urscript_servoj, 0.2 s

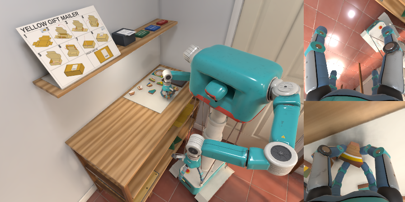R joints -41 4 32 136 26 -103 19, 70 -453 852, 0 0 -100, 67 -74 0, 46, tips 0 -30 123, 22 0 122, 0 29 123, -23 0 123. L joints 71 38 -78 92 -101 79 -23, 462 139 952, 0 0 -100, 0 -100 0, 126, tips 0 73 123, 73 0 123, 0 -73 123, -73 0 123. Torso joints 558. Base. Camera 851 364 1797, -45 -60 -66, -77 63 -5
servoj([-0.7069, 0.0638, 0.5585, 2.3694, 0.4567, -1.7969, 0.3234]) # right
rq_move(163) # right
set_thumb([0.000, -0.030, 0.123]) # right
set_index([0.022, 0.000, 0.122]) # right
set_middle([0.000, 0.029, 0.123]) # right
set_ring([-0.023, 0.000, 0.123]) # right
servoj([1.2388, 0.6704, -1.3576, 1.5977, -1.7664, 1.3853, -0.3954]) # left
rq_move(0) # left
set_thumb([0.000, 0.073, 0.123]) # left
set_index([0.073, 0.000, 0.123]) # left
set_middle([0.000, -0.073, 0.123]) # left
set_ring([-0.073, 0.000, 0.123]) # left
set_torso([0.558])
set_base([0.000, 0.000, 0.0000])

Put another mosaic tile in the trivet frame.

servoj([-0.7239, 0.0872, 0.5992, 2.4279, 0.5050, -1.8553, 0.3927]) # right
rq_move(193) # right
set_thumb([0.000, -0.012, 0.116]) # right
set_index([0.001, 0.000, 0.112]) # right
set_middle([0.000, 0.007, 0.113]) # right
set_ring([-0.001, 0.000, 0.112]) # right
servoj([1.2397, 0.6709, -1.3572, 1.5992, -1.7659, 1.3863, -0.3943]) # left
set_base([0.000, 0.000, 0.0002])
